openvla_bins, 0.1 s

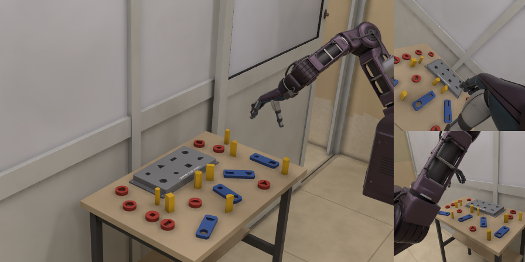R 218 -35 1785, -5 90 44, -83 -28 48, 81, tips 13 -10 103, 18 89 104, 3 90 105, -11 90 102, -24 88 86. Base. Camera 1051, 5 -89 -44

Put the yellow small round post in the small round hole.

128 128 128 128 128 128 255 128 128 128 128 128 128 128 128 128 128 128 128 128 128 128 144 143 126
